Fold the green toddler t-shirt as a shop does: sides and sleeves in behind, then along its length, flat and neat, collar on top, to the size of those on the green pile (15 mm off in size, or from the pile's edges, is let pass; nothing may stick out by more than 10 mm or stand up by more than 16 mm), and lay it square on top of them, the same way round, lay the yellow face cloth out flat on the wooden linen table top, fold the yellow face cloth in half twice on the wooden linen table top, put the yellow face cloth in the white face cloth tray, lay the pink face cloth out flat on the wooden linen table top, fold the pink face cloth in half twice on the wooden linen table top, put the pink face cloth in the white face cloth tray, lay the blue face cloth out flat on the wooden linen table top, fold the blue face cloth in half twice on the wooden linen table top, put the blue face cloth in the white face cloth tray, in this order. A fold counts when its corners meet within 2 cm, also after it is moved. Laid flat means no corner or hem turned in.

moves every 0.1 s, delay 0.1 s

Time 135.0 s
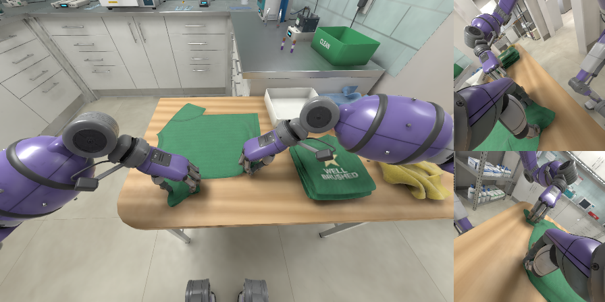C551 R514596309497600500400497497000t516550620i522555626m504557626r488550622e601542273 L462595295500600499400500497045t515483624i521423625m504423625r487423622e386568251 E500552

L500503501
L500503500
L500503500
L500503500
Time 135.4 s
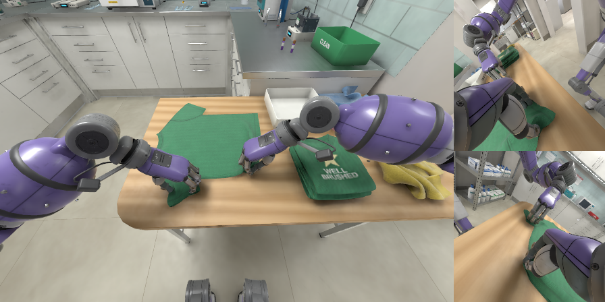C551 R514596309497600500400497497000t516550620i522555626m504557626r488550622e601542273 L462596295500600499400500497045t515483624i521424625m504423625r487423622e386569251 E500552

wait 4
Lt500498500i500501500r500503500
Lt501493500i500504500m500502500r500505500
Lt501487498i500506499m500503499
Lt501485498i500508499m500505499r500503500
Lt501487497i500507499m500505499r500503500
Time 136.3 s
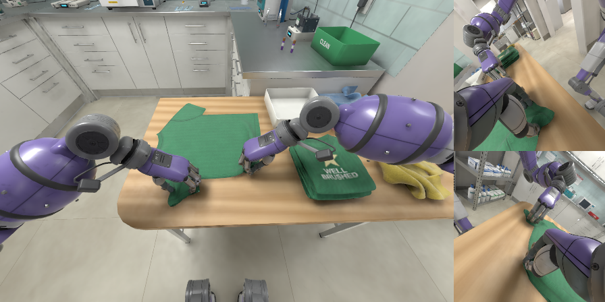C551 R514596309497600500400497497000t516550620i522555626m504557626r488550622e601542273 L462596295500600500400500497037t515478624i521427625m504425625r487428622e386569251 E500552

Lt500493499m500504500r500504500
Lt500495499i500505499m500504500r500505500
Lt500498500i500503500
L499503500t500501501r500503500
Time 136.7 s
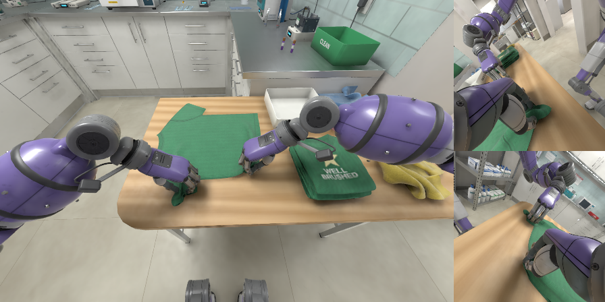C551 R514596309497600500400497497000t516550620i522555626m504557626r488550622e601542273 L462596295500600499400500497018t516465622i521434624m504431624r487433622e386569250 E500552

Lt500504502i500500501m500501501r500503500
L499503500500500500500t500504502i500499501
Lt500504501m500501501r500502500
hold
Lt499505501r500499500
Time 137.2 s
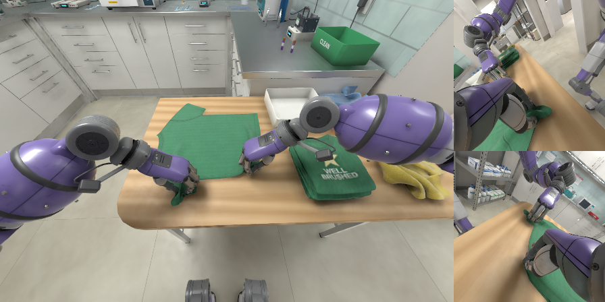C551 R514596309497600500400497497000t516550620i522555626m504557626r488550622e601542273 L462596295501600500400501497019t516468623i521435624m504433625r487437622e386569250 E500552

L499503501t499506502r500496500
Lt499506502i500498501m500501501
Lt500503501i500500501m500503500r501500500
L499503500t500498500i500501500m500501500r500505500
Lt501492498i500504499m500502499
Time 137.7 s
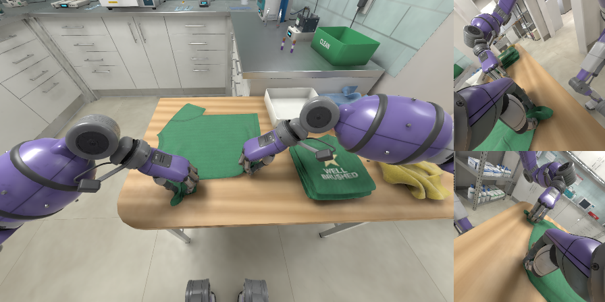C551 R514596310497600500400497497000t516550620i522555626m504557626r488550622e601542273 L462596295501600500400501497020t515469624i521435625m504434625r487434622e386569250 E500552

Lt501489497i500506498m500503499r500504500
Lt501489497i500506499
Li500504499
Lm500502500r500501500
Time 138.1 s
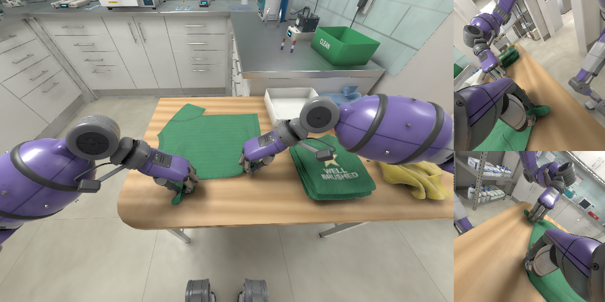C551 R514596309497600500400497497000t516550620i522555626m504557626r488550622e601542273 L462596295501600500400501497007t516460621i521440624m504437624r488439622e386569250 E500552

L500503500t500496499i500503499m500502500r500502500
Lt500497500
Lt500498500i500502500
L499503500t500496499i500503500m500502500r500501500
Lt500495498i500504499r500501500
Lt500494498m500503500r500502500
Lt500495498i500504499
hold
Lt500496499
